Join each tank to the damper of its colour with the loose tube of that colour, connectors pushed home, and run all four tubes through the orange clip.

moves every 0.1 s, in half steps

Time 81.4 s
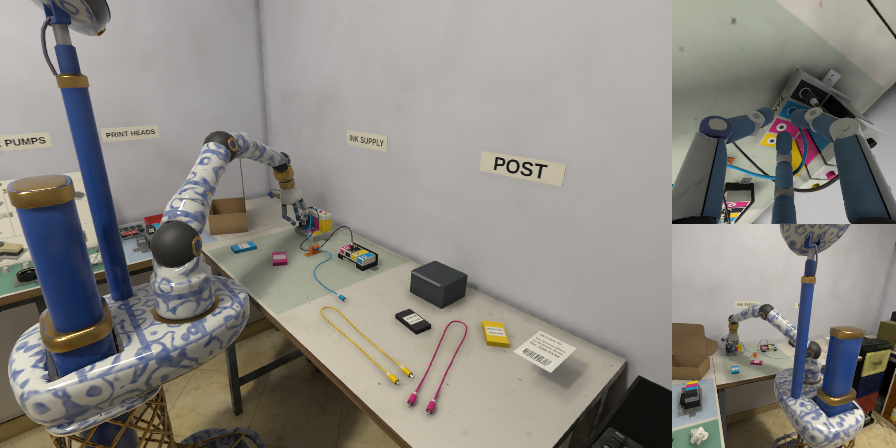C521 R462628610520597516577474558021t500479647i514509646m485509646e417544531

R475424457503514510500
R488438457504528521500
R498464460506542528500
R506484464505550532500
R511492463505552532500
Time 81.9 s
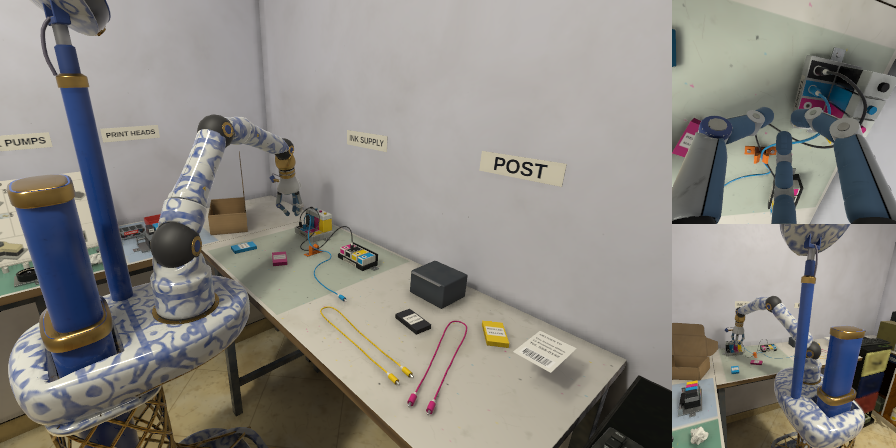C521 R460617599505598517596490527021t500479647i514509646m485509646e417532521

R514498465507552533500
R519502466507552533500
R522504469505552532500
R521508470507550531500
R521510470507550531500e520494485
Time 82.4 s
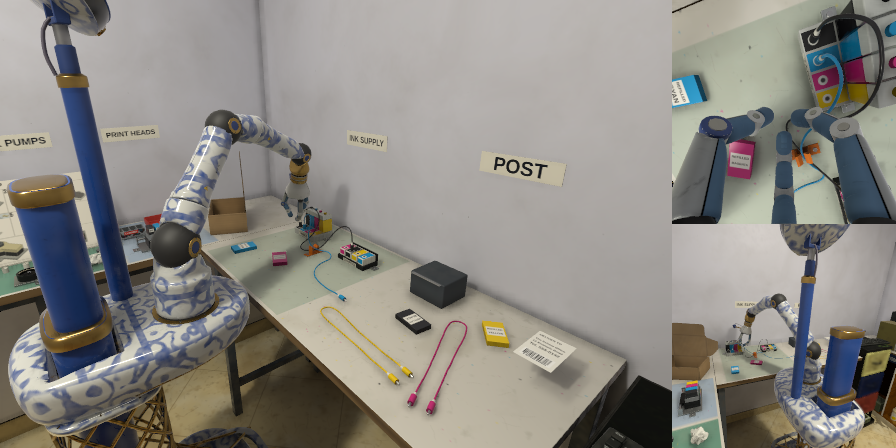C521 R464618591486596526596519479021t500479647i514509646m485509646e424528515

R521510470507550531500
R522512472505550532500
R523514470505550532500
R525518471505550532500
R524520473504550531500
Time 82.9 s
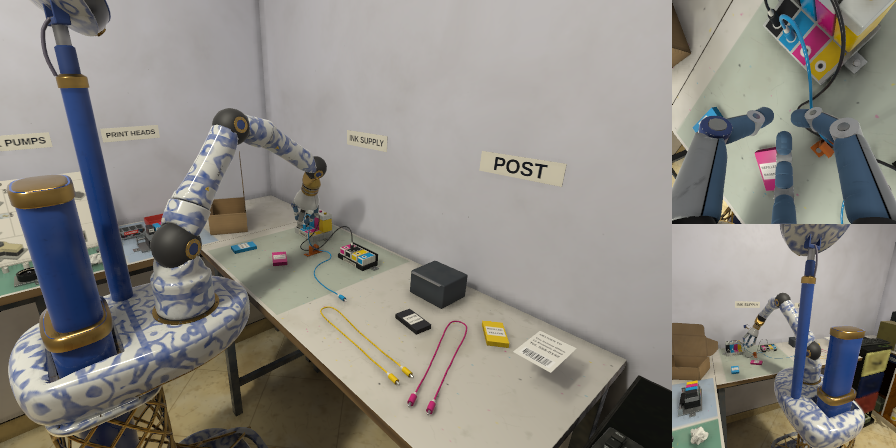C521 R470622583475588541566546441021t500479647i514509646m485509646e431527511

R524524476503546528500
R524526478504540524500
R524528483504530518500
R521528486501518511500
R512518491501508506500
